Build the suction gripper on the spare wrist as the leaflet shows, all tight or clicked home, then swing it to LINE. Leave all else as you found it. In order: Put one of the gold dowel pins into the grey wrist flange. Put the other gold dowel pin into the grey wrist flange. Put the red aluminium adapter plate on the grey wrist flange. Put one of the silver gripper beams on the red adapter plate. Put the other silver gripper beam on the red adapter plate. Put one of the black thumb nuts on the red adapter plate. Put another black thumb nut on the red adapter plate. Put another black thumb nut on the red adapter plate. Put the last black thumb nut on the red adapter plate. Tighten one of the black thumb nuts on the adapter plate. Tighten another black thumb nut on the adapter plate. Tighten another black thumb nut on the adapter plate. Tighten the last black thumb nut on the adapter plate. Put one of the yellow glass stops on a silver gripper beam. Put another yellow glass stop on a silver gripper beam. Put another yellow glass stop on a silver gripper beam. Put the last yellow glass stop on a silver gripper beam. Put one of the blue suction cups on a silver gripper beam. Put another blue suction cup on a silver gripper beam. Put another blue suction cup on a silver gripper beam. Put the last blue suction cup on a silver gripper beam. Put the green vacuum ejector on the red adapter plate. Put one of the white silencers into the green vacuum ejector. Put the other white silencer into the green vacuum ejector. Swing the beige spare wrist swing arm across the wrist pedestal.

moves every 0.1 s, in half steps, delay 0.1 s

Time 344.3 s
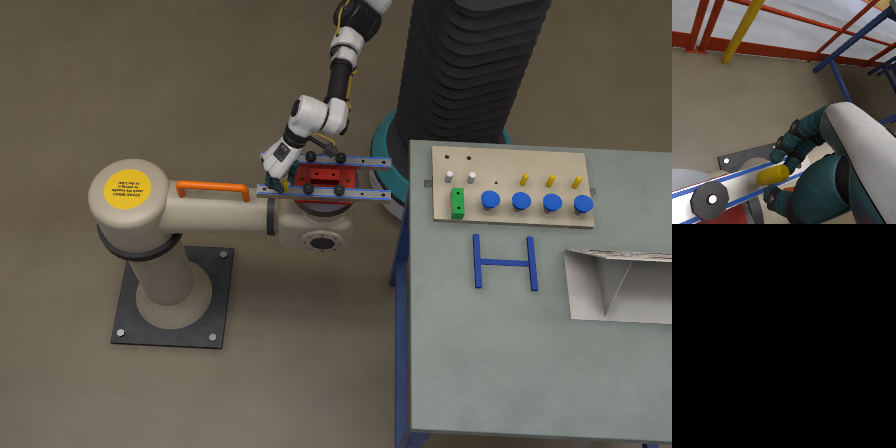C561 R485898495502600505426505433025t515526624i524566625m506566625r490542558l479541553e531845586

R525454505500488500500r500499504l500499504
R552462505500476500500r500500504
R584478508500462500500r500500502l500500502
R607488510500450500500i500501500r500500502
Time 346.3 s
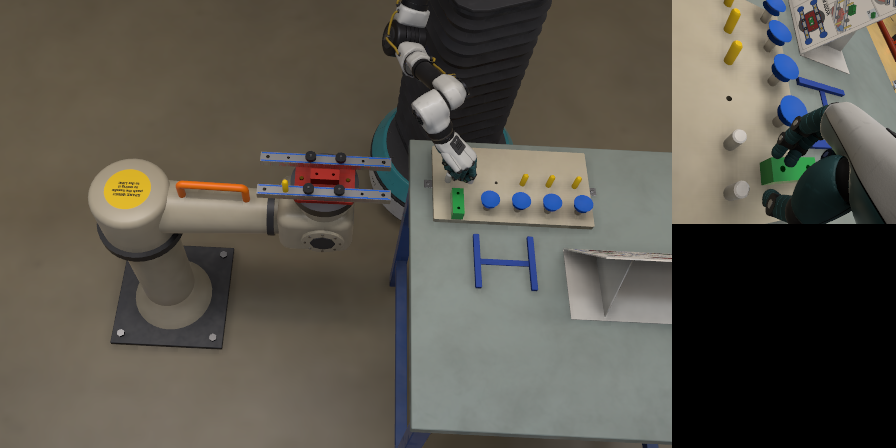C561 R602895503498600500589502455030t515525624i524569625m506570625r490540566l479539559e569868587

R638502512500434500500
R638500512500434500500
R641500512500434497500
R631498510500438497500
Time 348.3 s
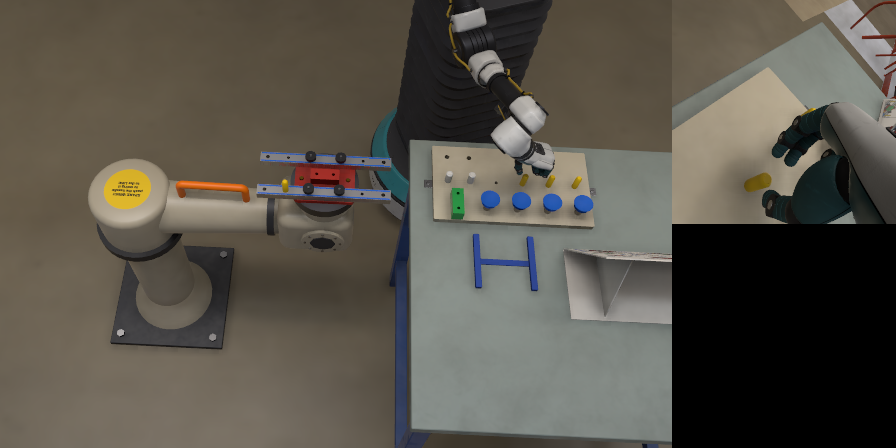C561 R643898506500600500598500521031t514524624i524570625m506570625r490540566l479540559e605857574

R500526500
R501528502
R501526502t501504500i500495500m500495500
R503518503
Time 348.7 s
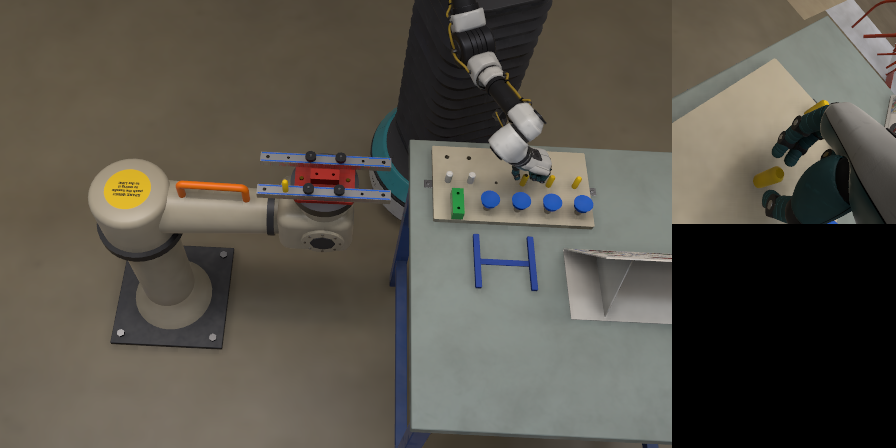C561 R643904506500600500598500521030t515524624i524569625m506569625r490540566l479540559e605857574

R501510502i500495500m500495500
Rt500503501i500494500m500495500
Rt500503501i500495500m500495500
Rt500504500i500494500m500495500
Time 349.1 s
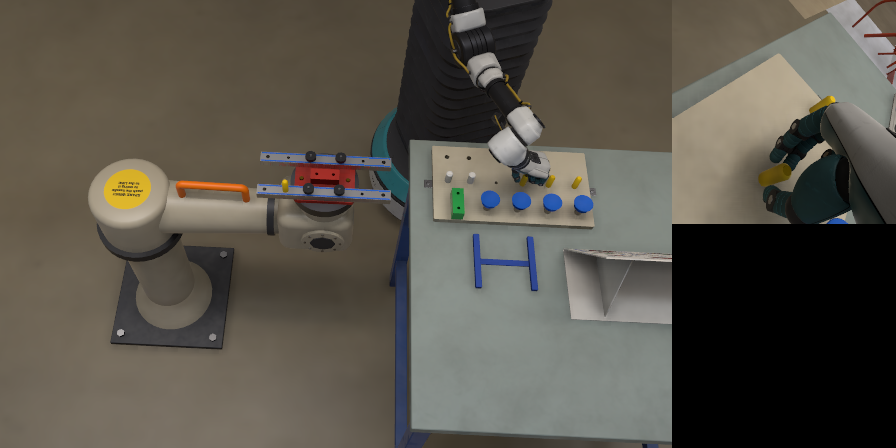C561 R643906506500600500598500521018t515529625i524562626m506562625r490540566l479540559e605857574

Rt500506500i500494500m500495500
Rt500506500i500494500m500495500
Rt500505500i500494500m500495500
R501498504t500504499i499497499m500498499
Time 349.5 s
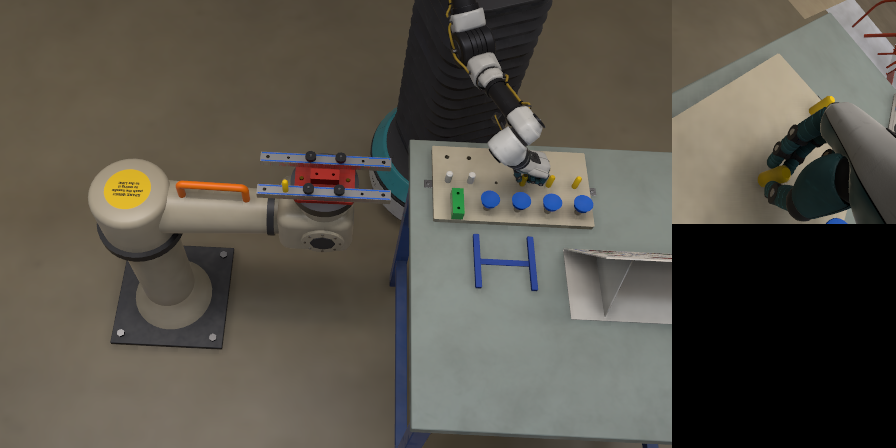C561 R643906506500600500598500521010t515533625i524557626m506557626r490540566l479540559e605857574

Rt501509497i499496498m500497498r500500498l500500499
Rt501515495i498494497m500495497r500500497l500500497
R501480502t501515495i498493497m500494497
R501450502t501515495i498491497m499492497r500500497l501500497
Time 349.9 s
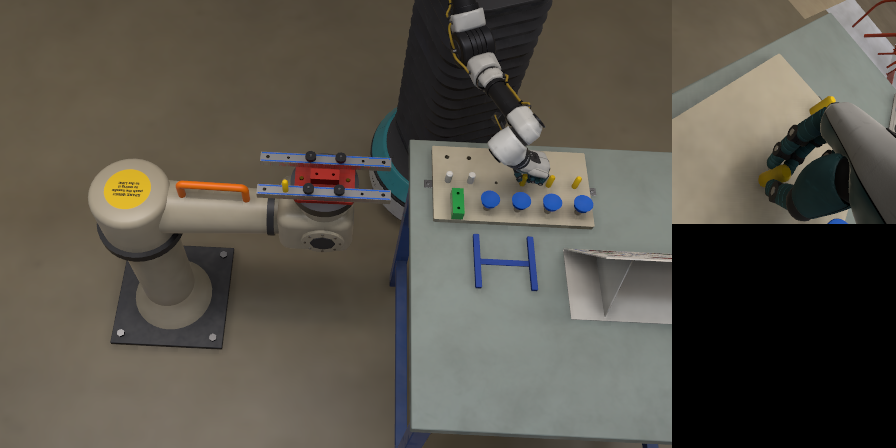C561 R643905506500600500598500521008t515534624i524557626m507558625r490540564l479540557e605857575

R491422502499506498500r500500497
R474416507500518500500r500500497l500500498
R444426509500538500500r500500497l500500498
R413442510500558500500
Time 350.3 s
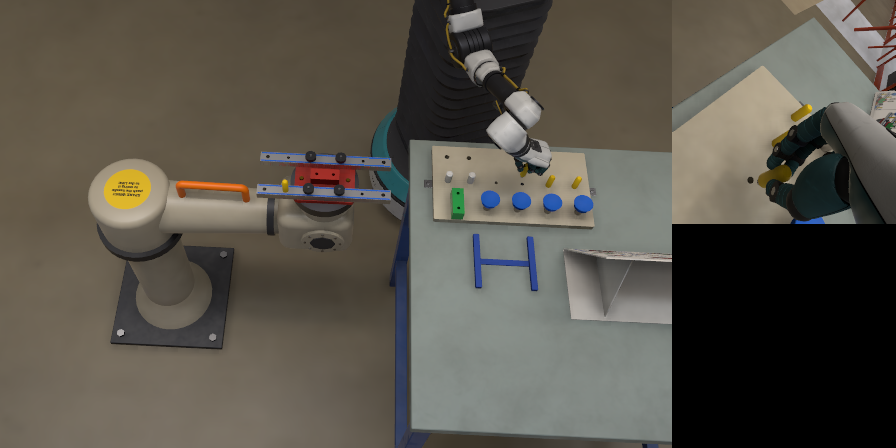C561 R638890506500600499600500509007t515534624i524556626m506557626r491540560l479540554e601860577

R387464514500574500500t502515495r500501497l500501498
R373480516500586500500
R367492515502590499500
R366496514502592499500r499501498l500501498
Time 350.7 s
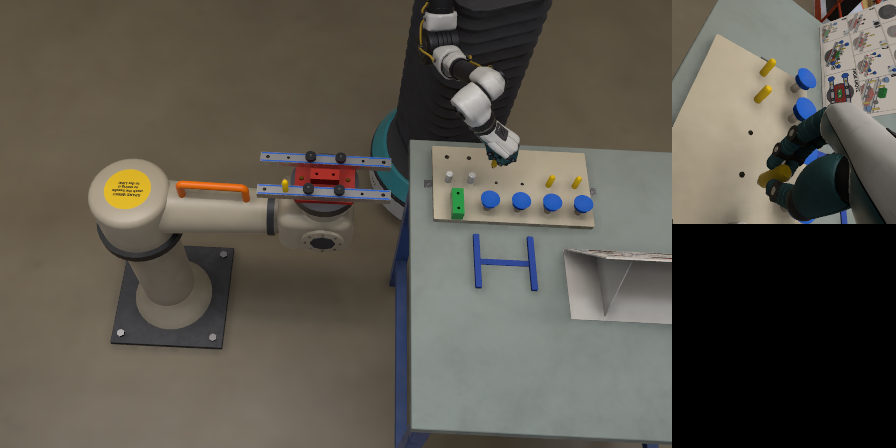C561 R613886509500600499589500455007t515534624i524556626m506557626r491541558l479541552e579870588

R367498515501592502500
R367498515501592502500
R367496515500592500500r500502499
R366496514498592501500
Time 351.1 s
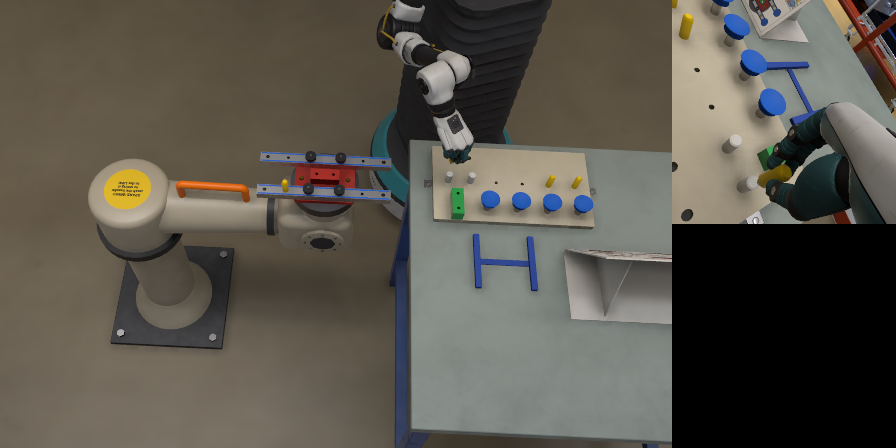C561 R586886511500600500545500411007t515534624i524556626m506557626r490542556l478541551e554870602

R367498515498590501500
R366498514500592500500
R367498512500592500500
R369496511501592502500
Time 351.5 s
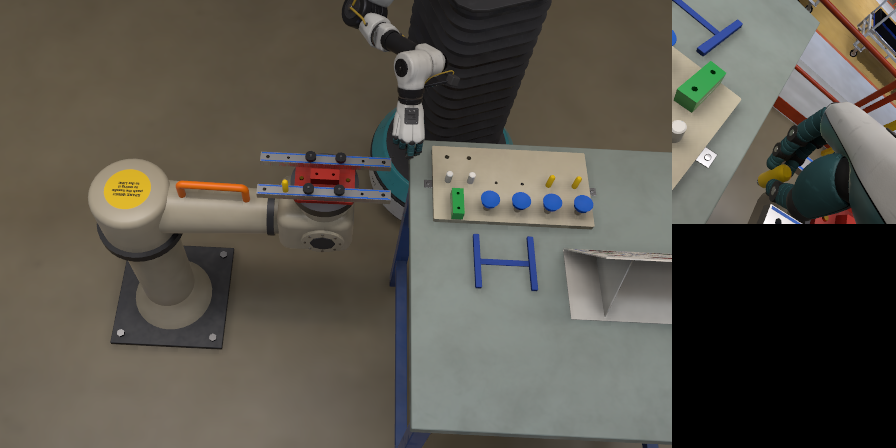C561 R560886514501600499485500401007t515535624i524556626m506557626r490543556l478541551e533860610

R367498512501592502500
R366498514501592502500
R363498514501592502500
R363498514501594502500
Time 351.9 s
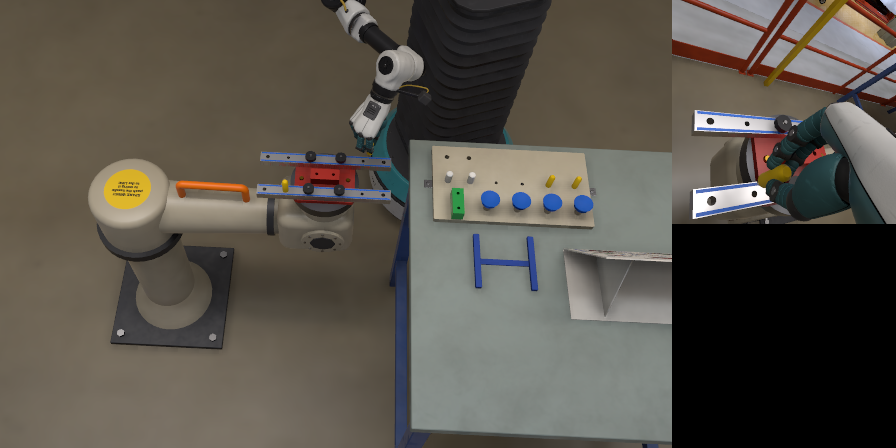C561 R533886516501600500430500429007t515535624i524556626m506557626r490543556l478541551e520847610

R366498514501592502500
R366498514501592502500
R366500514501592502500
R373504513501588502500
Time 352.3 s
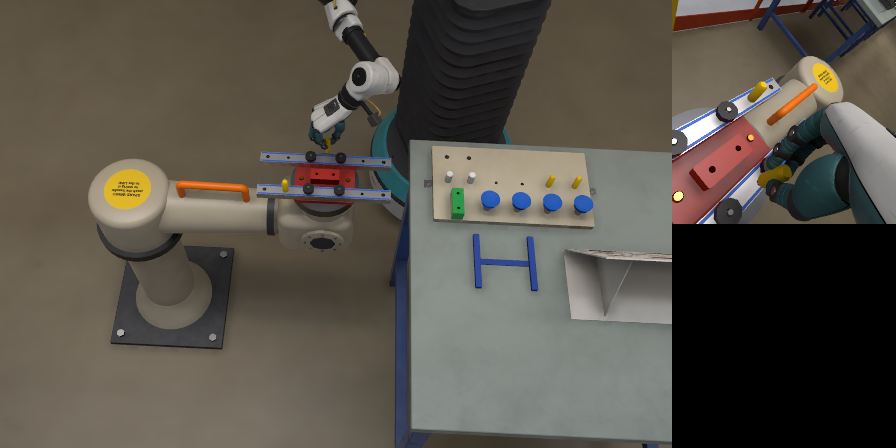C561 R506886518500600499401500483007t515535624i524556626m506557626r490543556l478541551e518842604

R387516514500578500500
R411534514502564499500
R443540510503544500500
R477534507
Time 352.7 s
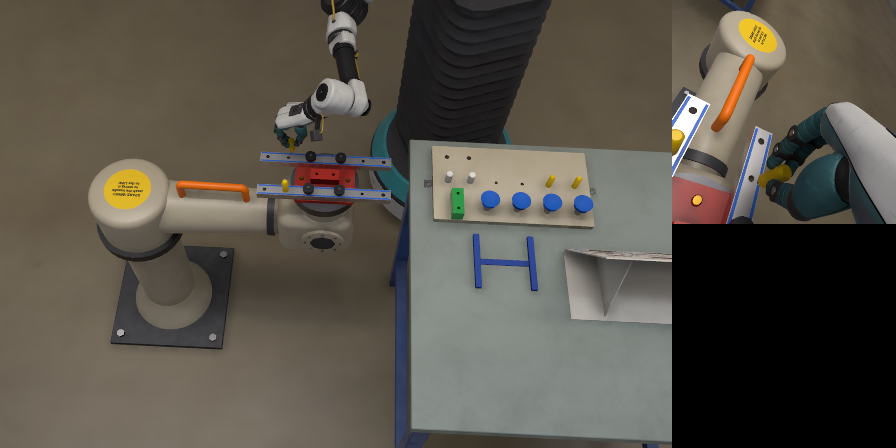C561 R486891520500600500404501528007t515535624i524556626m506557626r490543556l478541551e526846594

R498520504501506502500
hold
hold
hold
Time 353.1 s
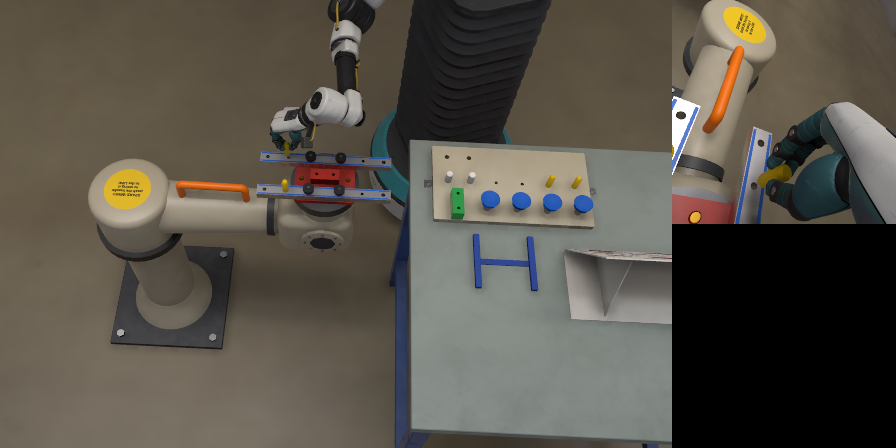C561 R486894520500600500405500530007t515535624i524556626m506557626r490543556l478541551e528847593

R504504502
R506510500498500501500
R507514499
R506514500
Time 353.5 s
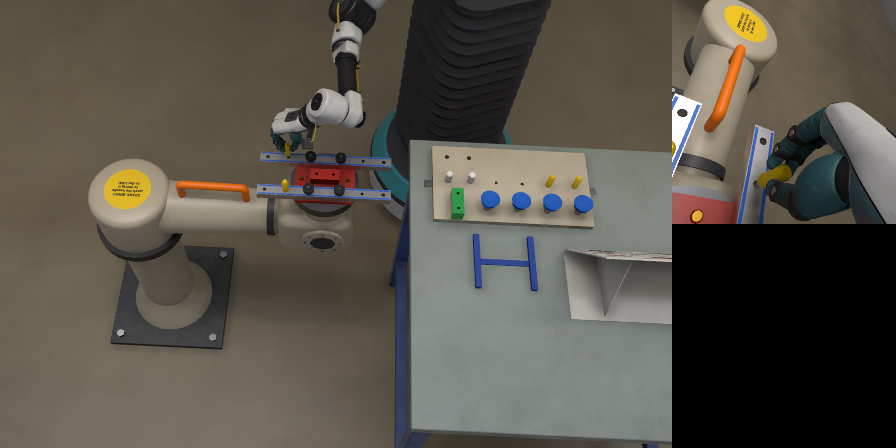C561 R486896520499600499405499530007t515535624i524556626m506557626r490543556l478541551e529849593

hold
hold
hold
hold
hold
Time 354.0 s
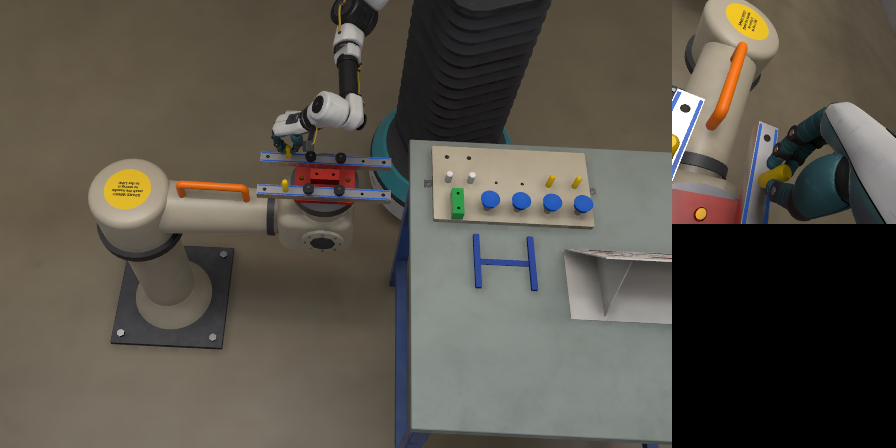C561 R486897520499600499405499530007t515535624i524556626m506557626r490543556l478541551e530849593

hold
Ri498491497m500492496
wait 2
R501502502
R503508503
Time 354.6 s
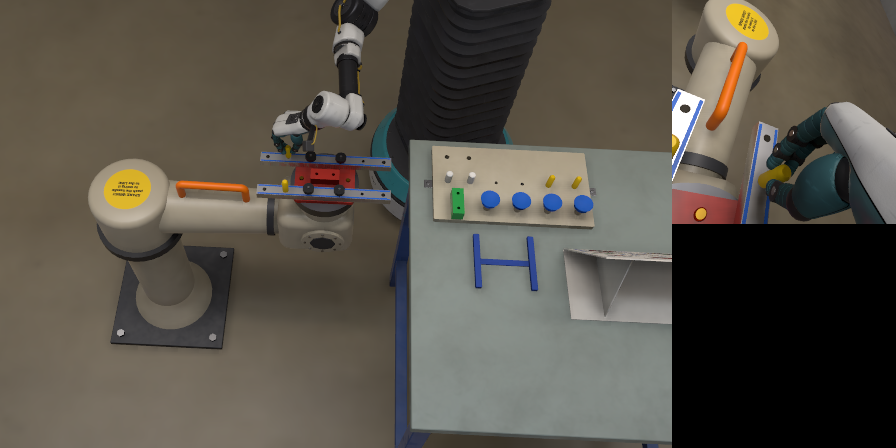C561 R486898520499600499405499530007t515534624i524556626m506557625r490543556l478541551e530849593

R504514502
R504514502
hold
hold
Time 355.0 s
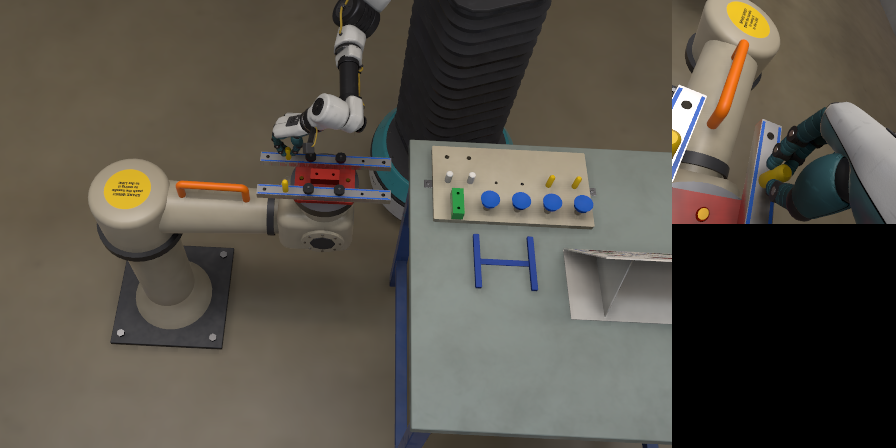C561 R486900520499600499405499530007t515534624i524556626m506557625r490543556l478541551e531850592

hold
R501498502
R503492503t503514495i498491496
R503492503
hold
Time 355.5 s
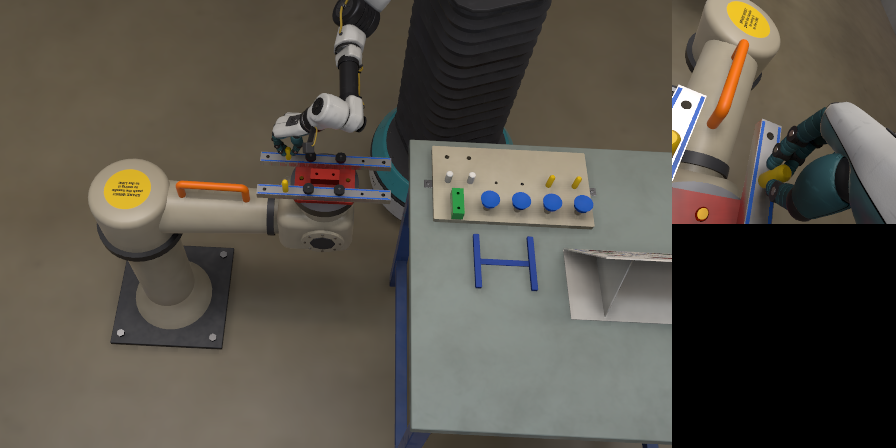C561 R486900520499600499405500530007t515534624i524556626m506557625r490543556l478541551e530850593

R504492502
hold
hold
R503494500499500498500t501507498i498495498m500496498
R503496500t500499500i500499500m500499500
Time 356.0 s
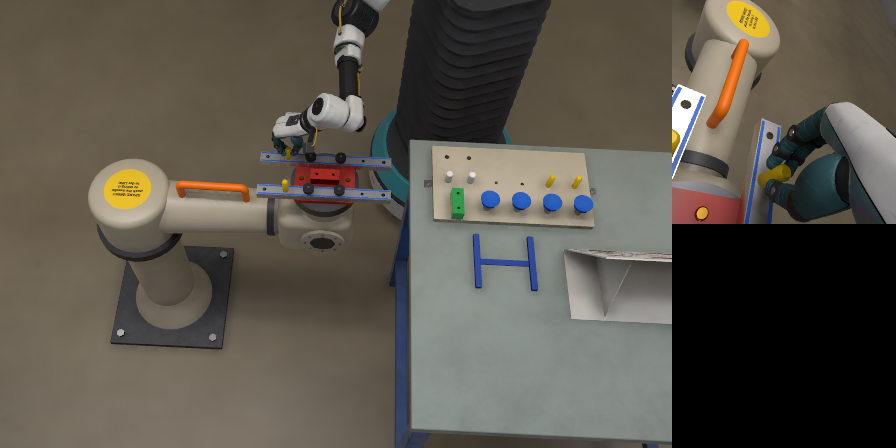C561 R486900520500600499405500530007t515534624i524556626m506557625r490543556l478541551e530850593

Rt500498500i500502500m500502500
R501492502t500496500i500504500m500504500
R501476502t500492500i500511500m500509500r500499502l500499501
R506458500500498500500t500494500i499510499m500509499r500497503l500498505
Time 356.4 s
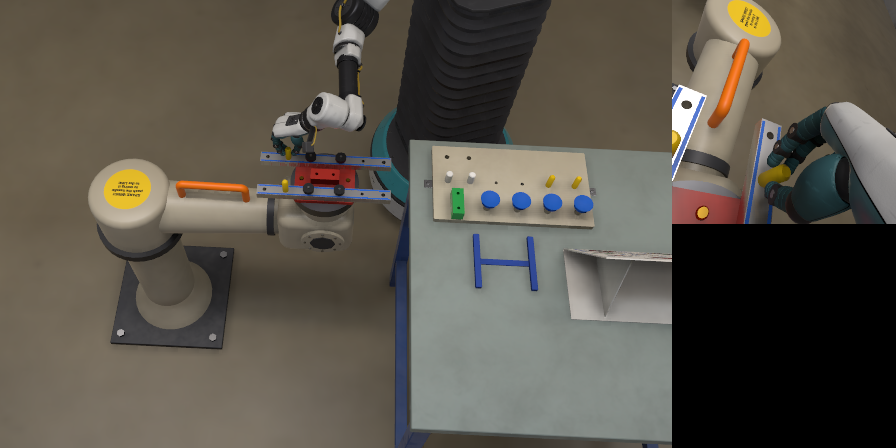C561 R486898520500600499405500530017t515530624i524561626m506562626r490543556l478541551e529849593

R524454500500486500500t500498500i499506500m500506500r500498506l500499504
R548464498501472502500t499500500m500502500r500499504l500499503
R580478494500452500500t500501500l501499504
R604488491500438500500t500499500r500500502l501499504
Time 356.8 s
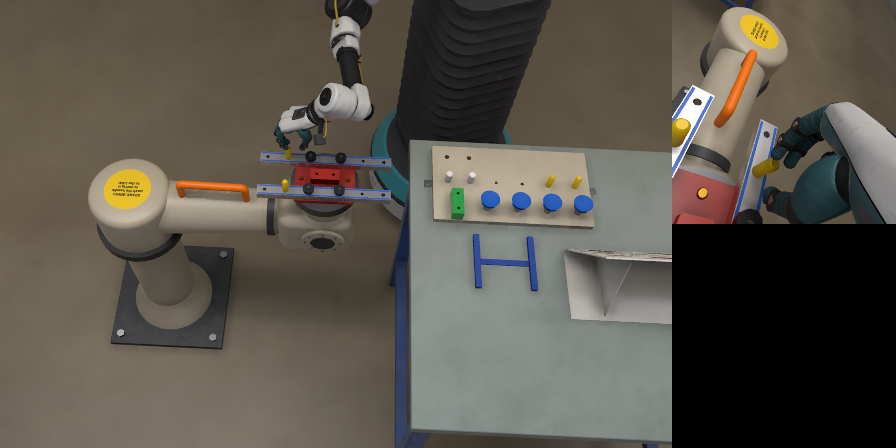C561 R495891519499600499401500513026t515527624i523567626m506568625r490540561l478539556e525847598

R623496488502426499500r500500502l501500504
R631502486502420499500r500500502l500500502
R636504485500416500500r500500502
R636502485500416500500i500501500m500501500r500500502
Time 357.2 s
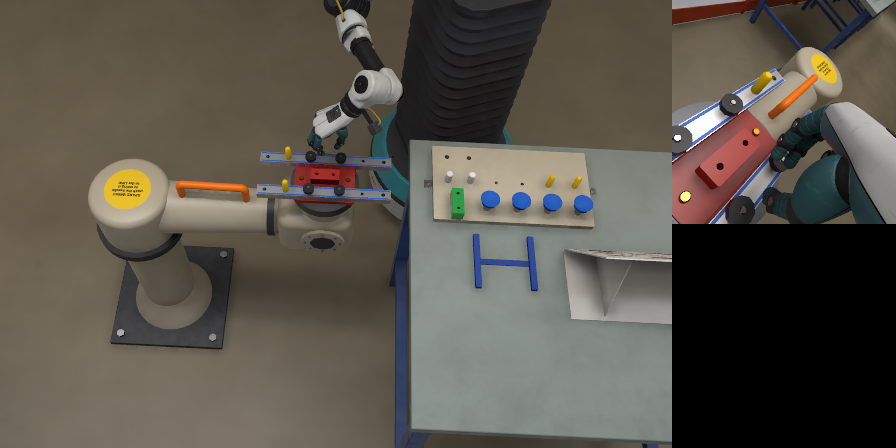C561 R520891517500600500408499460026t515526624i523567626m506567625r490540564l478539559e526853606

R639502482499414498500r500500502
R639504482500414497500t500499500
R637504484500416500500
R637502484500416500500
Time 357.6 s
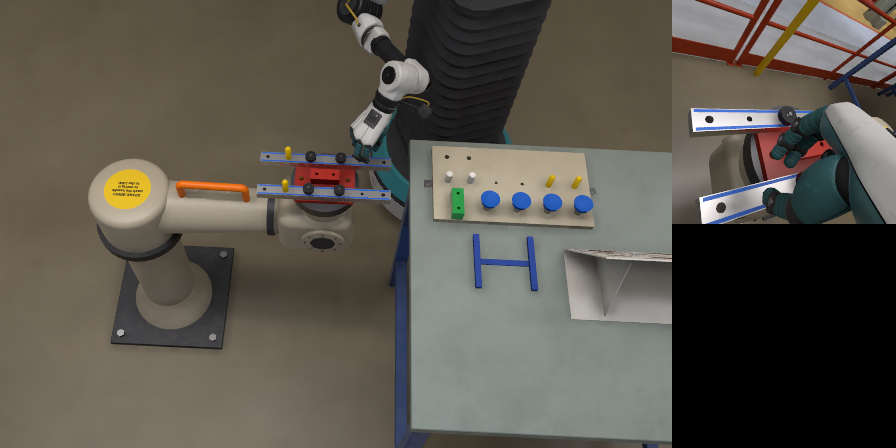C561 R547892514500600500446500416028t515526624i523568626m506568625r490540566l478539560e537864610

R636502482499416498500
R637502484499414498500t500499500i500501500m500501500
R637502484499416498500
R637502484500416500500
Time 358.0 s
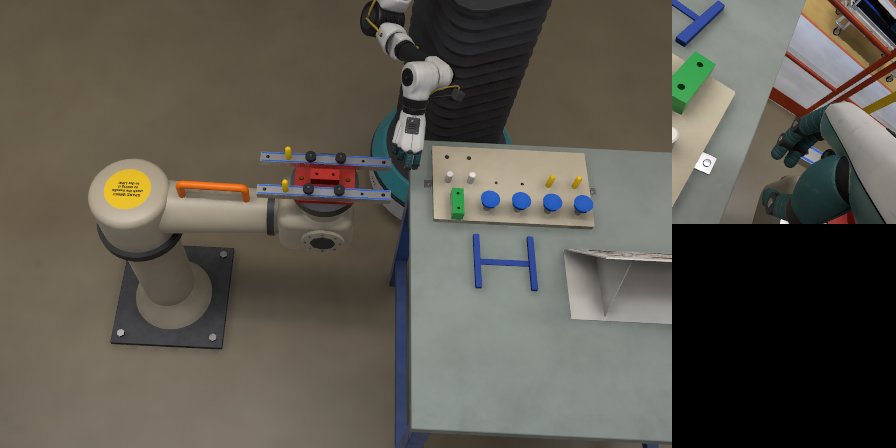C561 R574893510500600499501499400029t515525624i523569626m506569625r490540566l478539560e554872608

R637504484502416499500
R637504484502416499500t500499500i500501500m500501500
R637502484500416500500
R636502485499416498500
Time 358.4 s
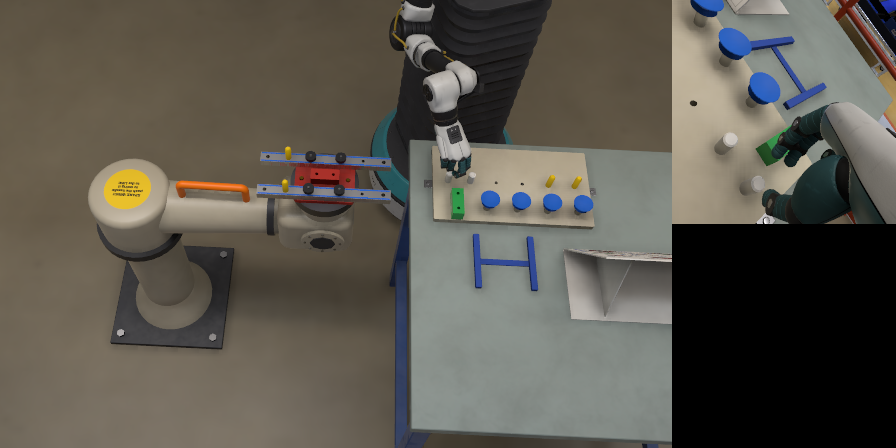C561 R600894507499600500555500416031t515524624i524570626m506570625r490540566l478539560e574875599

R637502484499414498500
R629502486502420499500
R596498491500440500500
R556496497499464498500
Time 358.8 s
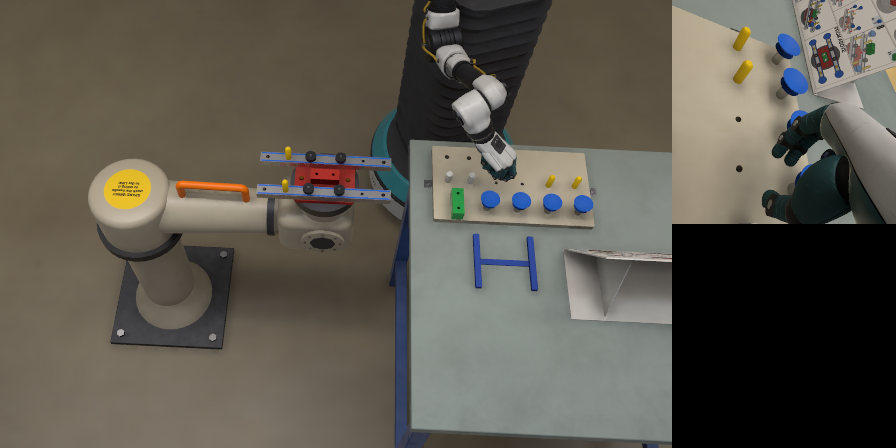C561 R625895504500600500590500455031t514524624i524570626m506570626r490540566l478539560e592869587

R523496502
R505496503500496500500
hold
R501498502500500500500
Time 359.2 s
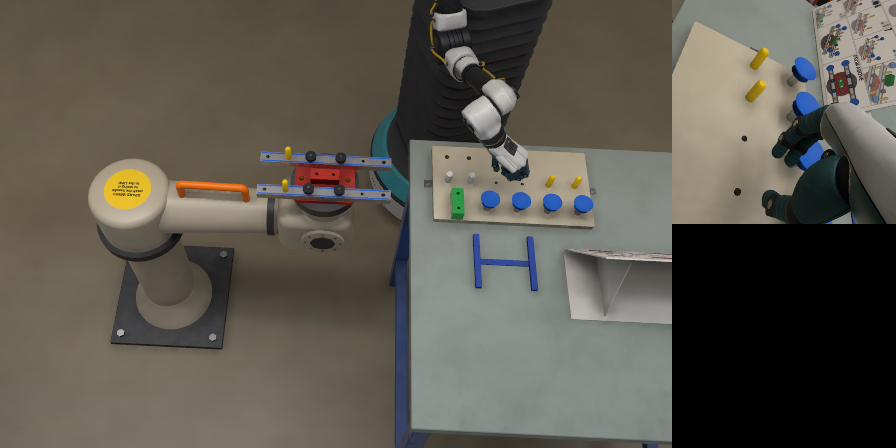C561 R627895504500600500592500462031t514524624i524570626m506570626r490540566l478539560e594868586

hold
B501504500
B504515500
B508531501
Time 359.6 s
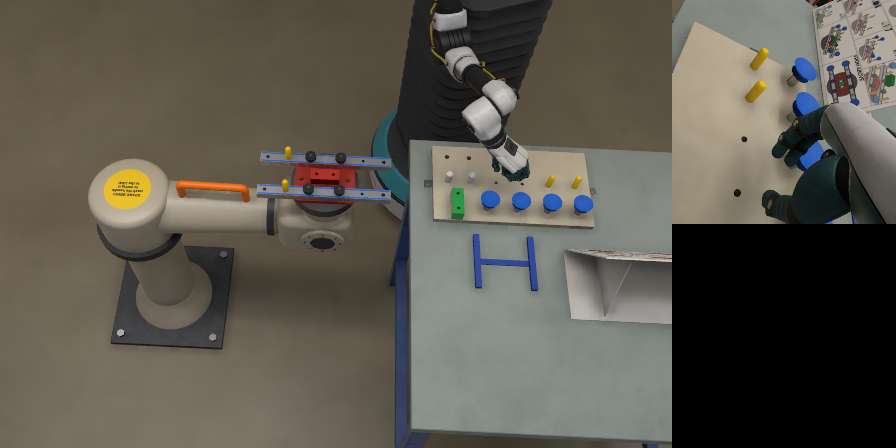C561 R629895504501600500592499462031t514524624i524570626m506570626r490540566l478539560e597868586

B511543501
B513551501
B513551501
B512546501
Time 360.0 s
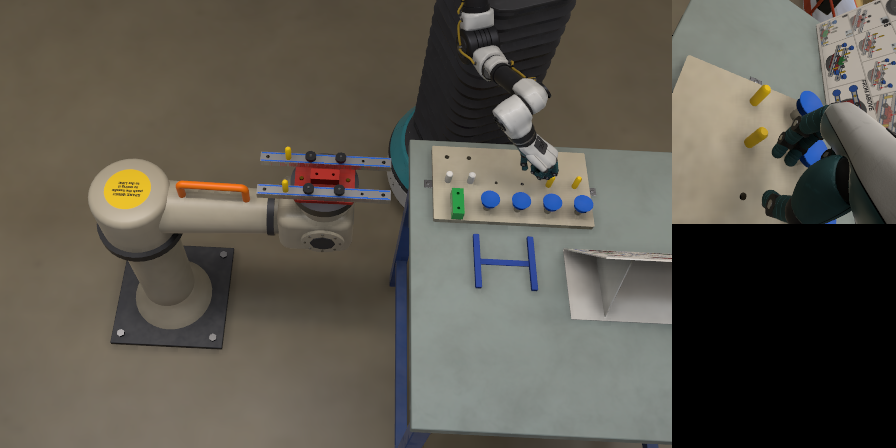C561 R653895505500600500593500462031t514524624i524570626m506570626r490540566l478539560e618868587

B509534500
B504517500
hold
hold
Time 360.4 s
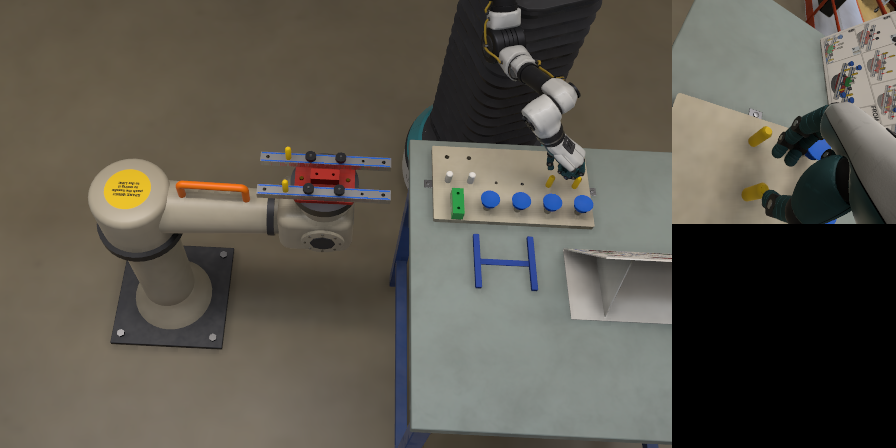C561 R662895506500600500593500462031t514524624i524570626m506570626r490540566l478539560e626868587

hold
hold
hold
hold
